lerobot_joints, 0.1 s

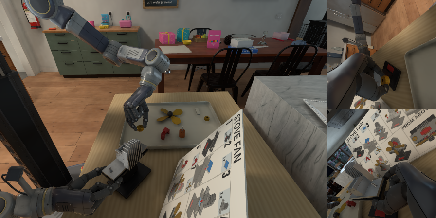R joints 55 15 -65 63 116 -39 -27, 539 -61 85, 15 97 -18, 99 -15 0, 29, tips 14 18 124, 14 78 125, 6 45 63, -10 43 56, -22 41 51. L joints 38 49 -63 68 86 -84 -118, 523 118 122, 36 -27 -89, 58 81 -1, 8, tips 15 -31 124, 16 -63 125, 6 -45 63, -10 -42 56, -22 -41 51. Torso joints 663. Base. Camera 801 -249 497, -37 74 -56, 90 45 -1
{"right_j1.pos": 54.6, "right_j2.pos": 15.1, "right_j3.pos": -65.2, "right_j4.pos": 63.2, "right_j5.pos": 116.0, "right_j6.pos": -39.4, "right_j7.pos": -27.3, "right_grip.pos": 30, "right_thumb_x.pos": 13.5, "right_thumb_y.pos": 17.8, "right_thumb_z.pos": 124.3, "right_index_x.pos": 13.6, "right_index_y.pos": 78.0, "right_index_z.pos": 125.1, "right_middle_x.pos": 6.5, "right_middle_y.pos": 44.7, "right_middle_z.pos": 62.8, "right_ring_x.pos": -9.9, "right_ring_y.pos": 43.0, "right_ring_z.pos": 55.7, "right_little_x.pos": -21.7, "right_little_y.pos": 41.3, "right_little_z.pos": 51.2, "left_j1.pos": 38.0, "left_j2.pos": 48.9, "left_j3.pos": -62.7, "left_j4.pos": 67.8, "left_j5.pos": 85.7, "left_j6.pos": -84.0, "left_j7.pos": -117.8, "left_grip.pos": 8, "left_thumb_x.pos": 15.1, "left_thumb_y.pos": -31.3, "left_thumb_z.pos": 123.7, "left_index_x.pos": 16.4, "left_index_y.pos": -63.0, "left_index_z.pos": 125.2, "left_middle_x.pos": 6.5, "left_middle_y.pos": -44.6, "left_middle_z.pos": 63.3, "left_ring_x.pos": -10.3, "left_ring_y.pos": -41.9, "left_ring_z.pos": 56.1, "left_little_x.pos": -21.7, "left_little_y.pos": -41.1, "left_little_z.pos": 51.2, "t1.pos": 662.7, "forward.pos": 0.0, "left.pos": 0.0, "turn_left.pos": 0.0}

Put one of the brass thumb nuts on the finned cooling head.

{"right_j1.pos": 54.8, "right_j2.pos": 15.1, "right_j3.pos": -65.2, "right_j4.pos": 63.2, "right_j5.pos": 115.9, "right_j6.pos": -39.6, "right_j7.pos": -27.3, "right_grip.pos": 14, "right_thumb_x.pos": 14.0, "right_thumb_y.pos": 51.8, "right_thumb_z.pos": 113.4, "right_index_x.pos": 19.1, "right_index_y.pos": 43.0, "right_index_z.pos": 114.2, "right_middle_x.pos": 6.5, "right_middle_y.pos": 44.8, "right_middle_z.pos": 62.7, "right_ring_x.pos": -10.1, "right_ring_y.pos": 43.3, "right_ring_z.pos": 55.4, "right_little_x.pos": -21.1, "right_little_y.pos": 40.6, "right_little_z.pos": 51.4, "left_j1.pos": 39.2, "left_j2.pos": 48.4, "left_j3.pos": -62.9, "left_j4.pos": 76.8, "left_j5.pos": 82.9, "left_j6.pos": -79.8, "left_j7.pos": -103.3, "left_grip.pos": 0, "left_thumb_x.pos": 16.9, "left_thumb_y.pos": -46.4, "left_thumb_z.pos": 119.0, "left_index_x.pos": 18.2, "left_index_y.pos": -48.2, "left_index_z.pos": 120.2, "left_middle_x.pos": 6.5, "left_middle_y.pos": -44.7, "left_middle_z.pos": 63.3, "left_ring_x.pos": -10.5, "left_ring_y.pos": -42.1, "left_ring_z.pos": 55.7, "left_little_x.pos": -21.2, "left_little_y.pos": -41.0, "left_little_z.pos": 51.2, "t1.pos": 662.2, "forward.pos": 0.0, "left.pos": 0.0, "turn_left.pos": 0.0}
